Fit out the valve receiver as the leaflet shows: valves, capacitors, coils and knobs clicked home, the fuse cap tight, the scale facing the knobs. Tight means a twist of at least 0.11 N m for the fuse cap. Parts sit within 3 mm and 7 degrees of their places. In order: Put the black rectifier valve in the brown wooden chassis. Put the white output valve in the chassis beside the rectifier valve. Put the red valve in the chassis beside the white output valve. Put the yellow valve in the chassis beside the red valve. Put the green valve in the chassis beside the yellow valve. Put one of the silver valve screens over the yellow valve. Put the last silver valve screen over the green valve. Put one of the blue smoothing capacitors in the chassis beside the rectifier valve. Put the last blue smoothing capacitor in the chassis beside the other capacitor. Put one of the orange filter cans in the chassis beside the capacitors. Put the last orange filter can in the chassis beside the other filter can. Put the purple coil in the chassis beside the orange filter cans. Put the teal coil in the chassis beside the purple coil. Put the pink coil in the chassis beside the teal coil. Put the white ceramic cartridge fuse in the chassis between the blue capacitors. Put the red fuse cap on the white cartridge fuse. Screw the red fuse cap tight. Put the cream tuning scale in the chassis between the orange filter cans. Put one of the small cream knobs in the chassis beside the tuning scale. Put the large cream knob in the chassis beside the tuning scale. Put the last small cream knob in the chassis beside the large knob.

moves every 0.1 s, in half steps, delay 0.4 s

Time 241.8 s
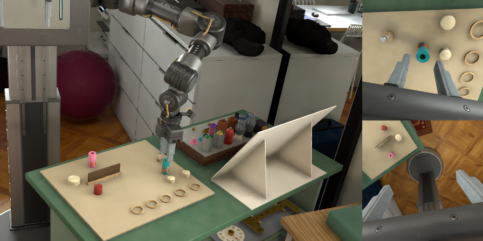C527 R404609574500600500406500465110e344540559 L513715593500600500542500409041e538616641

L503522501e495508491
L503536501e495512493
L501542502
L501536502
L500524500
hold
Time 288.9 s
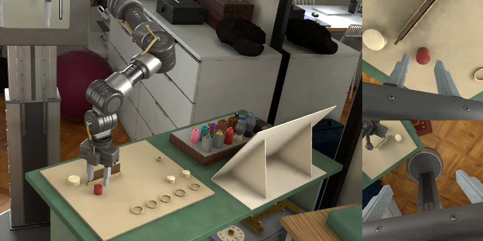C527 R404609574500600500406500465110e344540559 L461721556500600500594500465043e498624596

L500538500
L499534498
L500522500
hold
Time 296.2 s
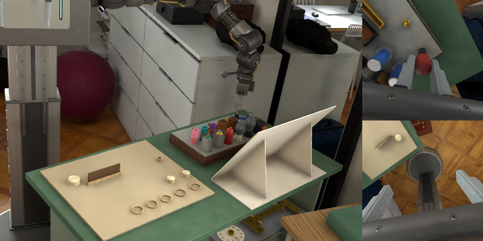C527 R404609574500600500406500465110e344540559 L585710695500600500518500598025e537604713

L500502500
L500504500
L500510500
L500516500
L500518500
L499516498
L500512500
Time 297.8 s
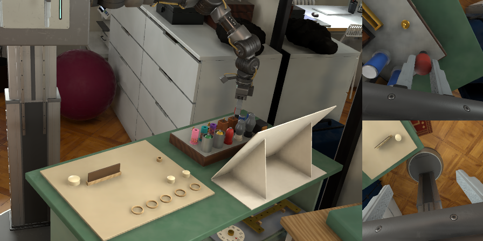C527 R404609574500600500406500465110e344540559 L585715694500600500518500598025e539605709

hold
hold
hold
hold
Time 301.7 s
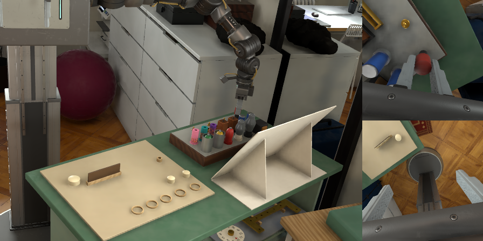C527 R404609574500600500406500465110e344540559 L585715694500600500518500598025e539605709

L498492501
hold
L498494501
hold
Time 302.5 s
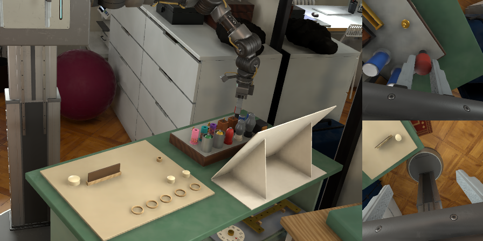C527 R404609574500600500406500465110e344540559 L585714695500600500518500598025e538604710

L500490500
L498508501
L500516500
L500516500
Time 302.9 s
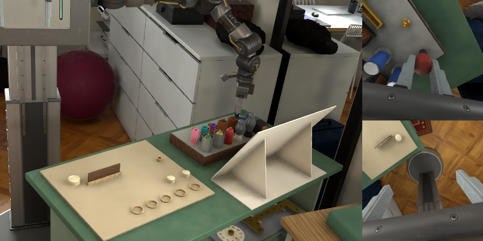C527 R404609574500600500406500465110e344540559 L585712694500600500518500598025e538604711

L500514500
L500510500
hold
L498504501
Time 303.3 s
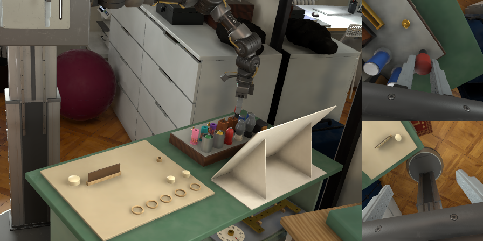C527 R404609574500600500406500465110e344540559 L585714694500600500518500598025e538604710

hold
hold
L500500500
L500496500
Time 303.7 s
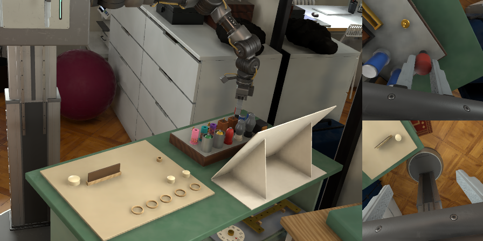C527 R404609574500600500406500465110e344540559 L585715694500600500518500598025e539605709

L500494500
L498492501
hold
L497496499
L499498498
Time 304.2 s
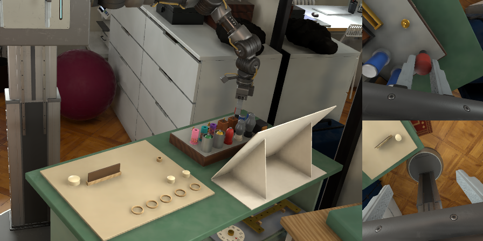C527 R404609574500600500406500465110e344540559 L585715694500600500518500598025e539605709

hold
hold
L500488500
L500480500
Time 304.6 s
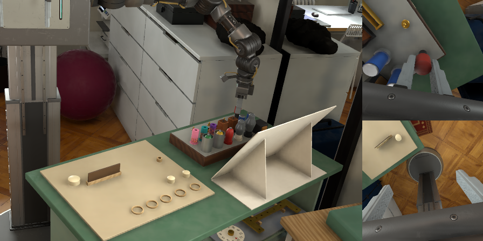C527 R404609574500600500406500465110e344540559 L585714695500600500518500598025e538604710

L498490501
L498508501
L501516502
L502516499
L500514500
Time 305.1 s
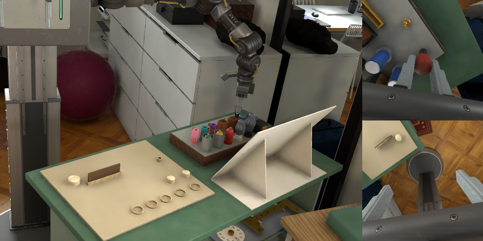C527 R404609574500600500406500465110e344540559 L585711694500600500518500598025e538604711

L500510500
L498506501
L498504501
hold
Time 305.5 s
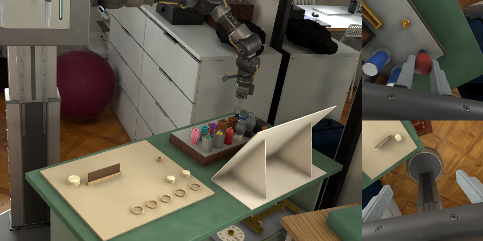C527 R404609574500600500406500465110e344540559 L585715694500600500518500598025e539605709

hold
L498498501
L498494501
L499494503499500496500
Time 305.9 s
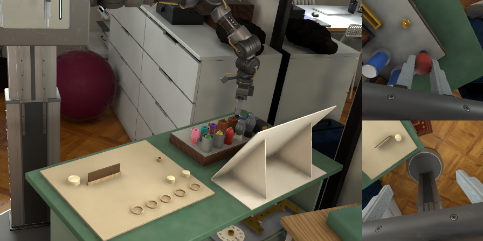C527 R404609574500600500406500465110e344540559 L585715694500600500518500598025e539605709

L499494503498500494500
hold
L499498498499500498500
L500500500
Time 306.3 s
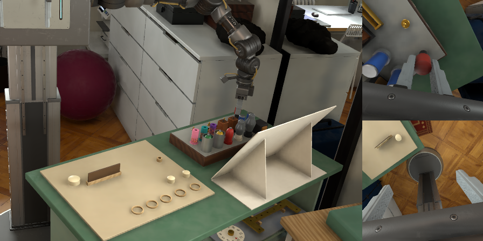C527 R404609574500600500406500465110e344540559 L585715694500600500518500598025e538604710

hold
hold
hold
hold
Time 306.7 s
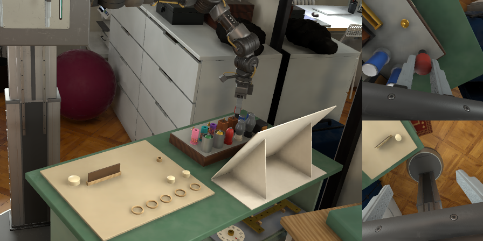C527 R404609574500600500406500465110e344540559 L585714695503600499518500598025e538604712

L499500503
hold
hold
hold
hold
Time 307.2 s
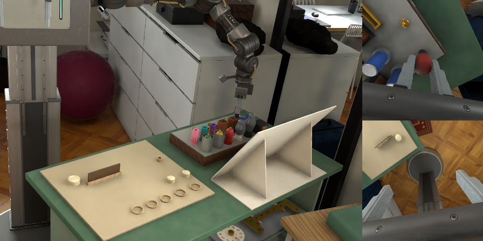C527 R404609574500600500406500465110e344540559 L585714695503600499518500598025e538604712

L498502501
L498506501
L500508500
hold
L500504500
hold
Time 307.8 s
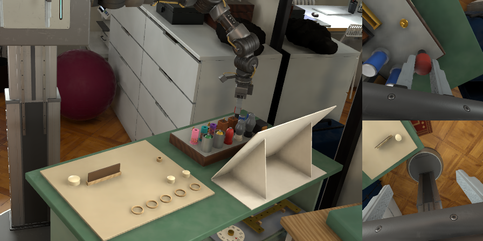C527 R404609574500600500406500465110e344540559 L585715695503600499518500598025e538604712

hold
hold
L501502497
hold
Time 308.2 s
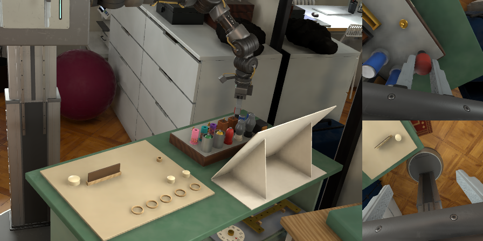C527 R404609574500600500406500465110e344540559 L585715695503600499518500598025e538604711

hold
L501502497
L501502496
hold
L499504498
hold
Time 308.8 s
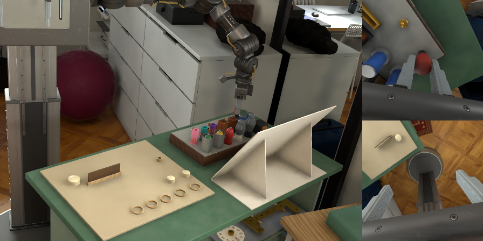C527 R404609574500600500406500465110e344540559 L585715695503600499518500598025e538604711

hold
hold
L500500500
L500502500500500500514
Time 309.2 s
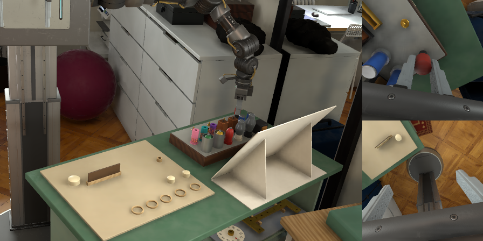C527 R404609574500600500406500465110e344540559 L585716695503600499518500598025e538604711

L499502498500500500512
hold
hold
hold
L498498501501500504500
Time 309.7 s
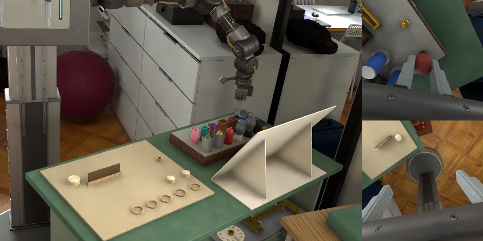C527 R404609574500600500406500465110e344540559 L585716695503600499518500598035e538604710

L496498501502500506462
L498500501
hold
hold
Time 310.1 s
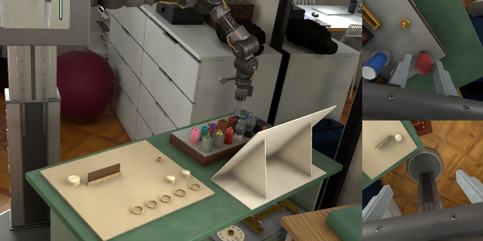C527 R404609574500600500406500465110e344540559 L585716695502600499518500598037e538604710

hold
hold
L499502498
L499504498500504500500
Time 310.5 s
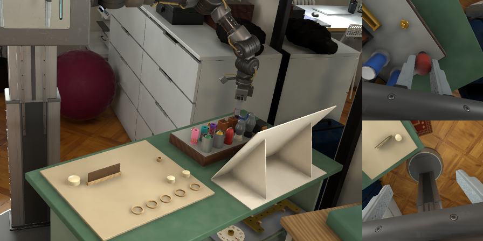C527 R404609574500600500406500465110e344540559 L585716695500600500518500598025e539605709

L499504498500528500500
L499504498501556502500
L499504498501584502500
L499504498500602500500
L499504498500610500500
L500504500501610502500
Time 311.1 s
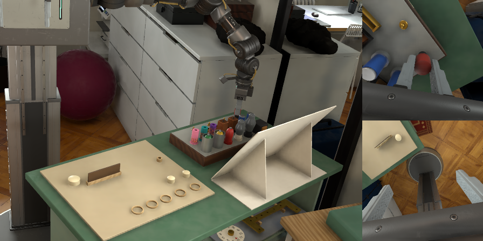C527 R404609574500600500406500465110e344540559 L585716695500600500529500596025e539605709

L500504500501610502500
L500504500500612500500
L499504498498612501500
L500504500501612502500
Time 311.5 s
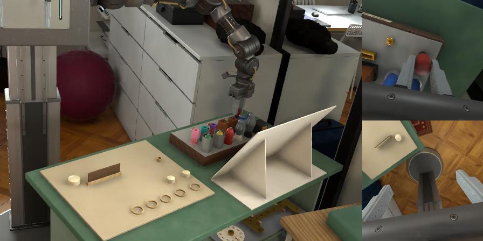C527 R404609574500600500406500465110e344540559 L585716695500600500584500555025e539604708

L500504500501610502500
L500504500501612502500
L500504500501612502500
L500504500501612502500
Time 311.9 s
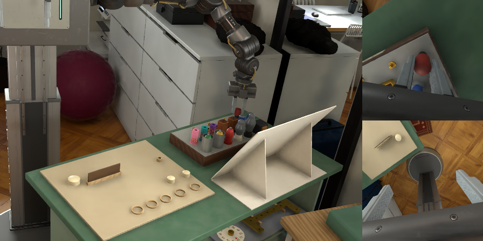C527 R404609574500600500406500465110e344540559 L585716695500600500598500481025e539604708

L502504499501610502500
L502504499500612500500
L502504499500610500500
L502502499500612500500e500508500
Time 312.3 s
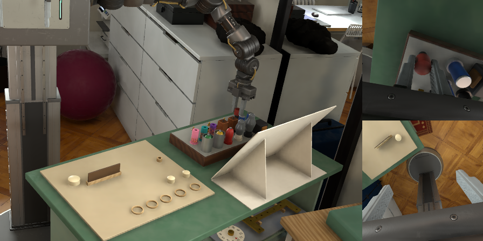C527 R404609574500600500406500465110e344540559 L585716695500600500557500418025e539603708

L502502499500612500500
L502502499500612500500
L502502499500610500500
L502502499500610500500
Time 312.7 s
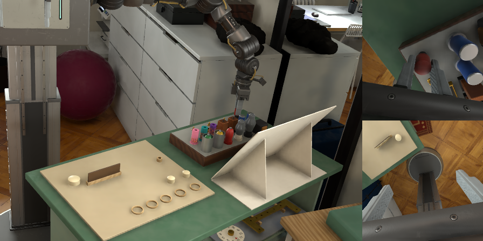C527 R404609574500600500406500465110e344540559 L585716695500600500484500401025e539603708

L501502497500612500500
L501502497500610500500
L501502497500608500500
L501502497500606500500
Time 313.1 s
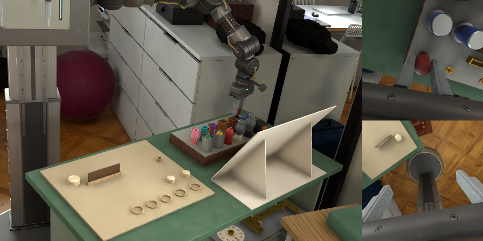C527 R404609574500600500406500465110e344540559 L585716695500600500419500441025e539603708

L501502497500594500500
L501502497500578500500
L501502497500546500500
L501502497500518500500
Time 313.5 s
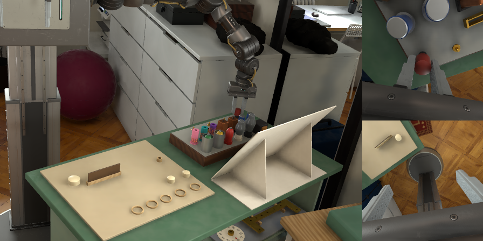C527 R404609574500600500406500465110e344540559 L585716695500600500401500514025e539603708

hold
hold
L501502497500500500515
L501502497500500500512
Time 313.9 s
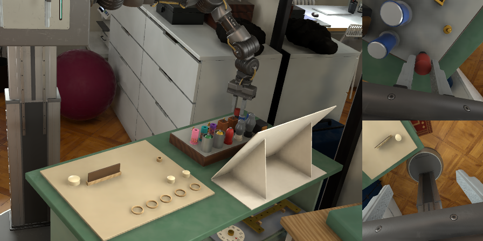C527 R404609574500600500406500465110e344540559 L585716695500600500417500556025e539603707

hold
hold
L498498501500496500500
L498498501500484500500
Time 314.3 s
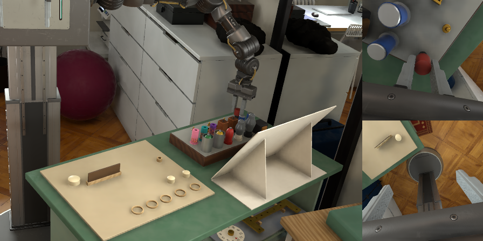C527 R404609574500600500406500465110e344540559 L585716695500600500418500557035e539603707

L500496500500468500500
L500498500500450500500
L500500500500434500500
L500500500500416500500
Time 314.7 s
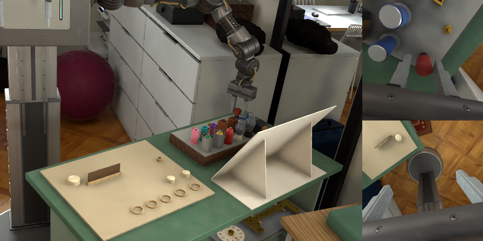C527 R404609574500600500406500465110e344540559 L585716695500600500416500555037e539603707

L500500500500400500500
L498500501500392500500
L498500501499392498500
L500498500501390497500
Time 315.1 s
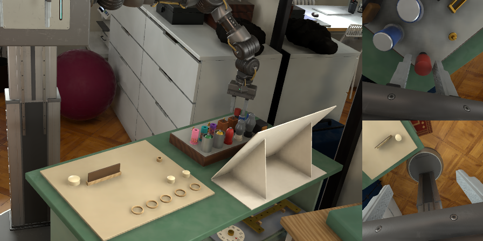C527 R404609574500600500406500465110e344540559 L585716695500600500402500519037e539603707

L500498500502390499500
L500500500500392500500
L498500501500392500500
L498500501500390500500
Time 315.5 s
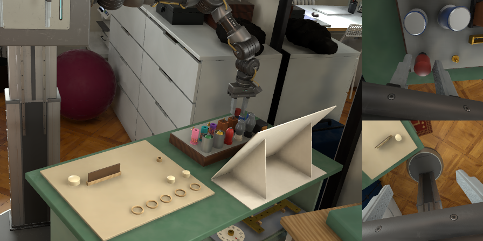C527 R404609574500600500406500465110e344540559 L585716695500600500415500447037e539603708

L498500501500392500500
L500500500499390498500
L500500500499390498500
L500498500500390500500
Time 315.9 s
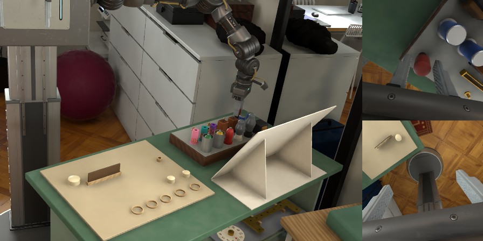C527 R404609574500600500406500465110e344540559 L585716695500600500476500403037e539603707

L500498500500390500500
L500500500500390500500
L498500501500390500500
L498500501500390500500
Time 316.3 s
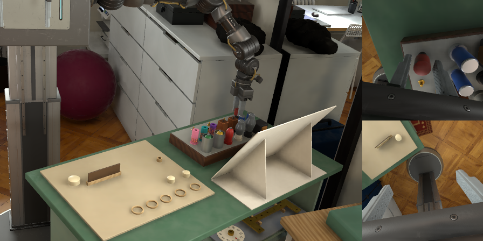C527 R404609574500600500406500465110e344540559 L585716695500600500551500414037e539603708

L500500500500390500500
L500500500500390500500
L499500498500392500500e499508503
L499500498500392500500
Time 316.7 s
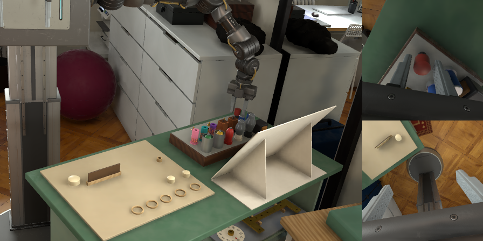C527 R404609574500600500406500465110e344540559 L585716695500600500597500474037e539603708

L498498501500390500500
L499498503500390500500
L498500501500388500500
L500500500500390500500
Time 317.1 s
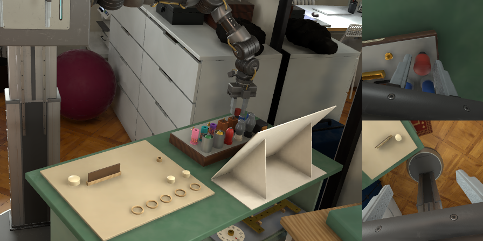C527 R404609574500600500406500465110e344540559 L585716695500600500588500548037e539604708

L500500500502394499500
L500500500500406500500
L500500500500424500500
L500498500500454500500
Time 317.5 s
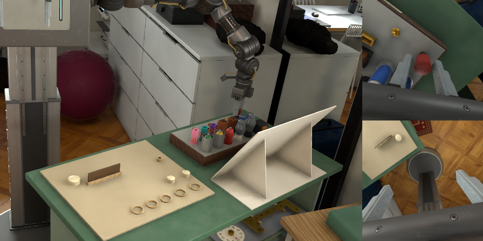C527 R404609574500600500406500465110e344540559 L585716695500600500528500596037e539604708

hold
hold
L498500501
hold
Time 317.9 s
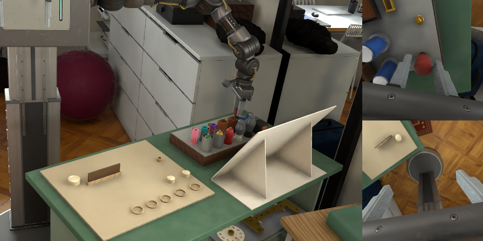C527 R404609574500600500406500465110e344540559 L585716695500600500468500595037e539604708

L500500500500500500462
hold
hold
hold
hold
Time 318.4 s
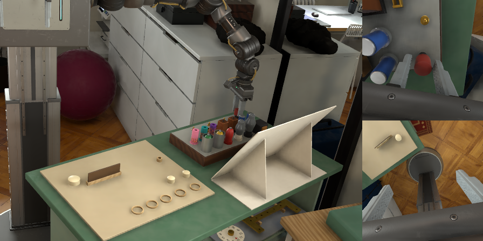C527 R404609574500600500406500465110e344540559 L585716695500600500465500594037e539604708

hold
L499500498500516500500
L499500498500544500500
L499500498500574500500
L500500500500594500500
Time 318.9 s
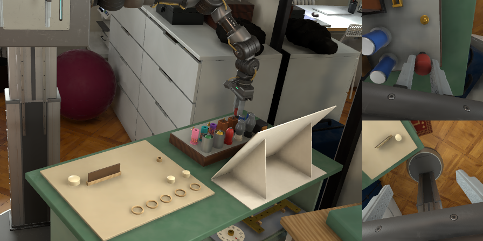C527 R404609574500600500406500465110e344540559 L585716695500600500465500594026e539604708

L500500500500608500500
L500500500500612500500
L500500500500614500500
L499498498500614500500
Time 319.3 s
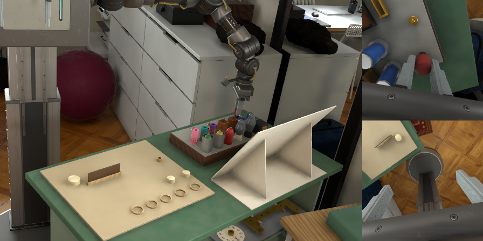C527 R404609574500600500406500465110e344540559 L585716695500600500510500600026e539604708

L500498500501614502500
L500498500501614502500
L500498500500612500500
L500498500500614500500
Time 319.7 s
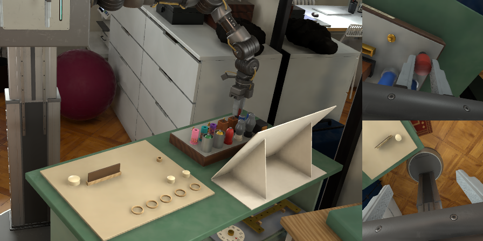C527 R404609574500600500406500465110e344540559 L585716695500600500578500563026e539603708

L500498500501612502500
L500498500501612502500
L500498500501612502500
L500498500501614502500
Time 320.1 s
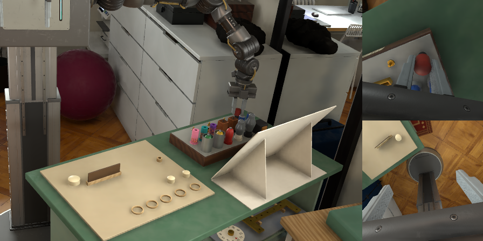C527 R404609574500600500406500465110e344540559 L585717695500600500599500488026e539603708

L500498500501612502500
L502498499501612502500
L502498499500614500500
L502498499500612500500
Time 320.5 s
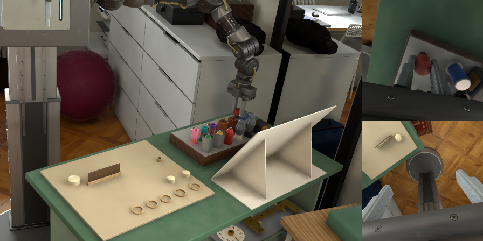C527 R404609574500600500406500465110e344540559 L584717695500600500561500421026e540603707

L502498499500614500500
Re500500500 L502498499500612500500e499504503
L502498499500612500500
L501498497500614500500
